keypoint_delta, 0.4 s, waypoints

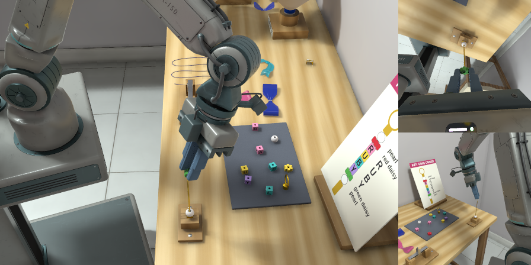R -30 628 541, -34 92 -19, 49 1 -87, 18. Camera 798, -2 70 71, 100 2 0

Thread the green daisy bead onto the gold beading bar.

R496500497509499485492499516
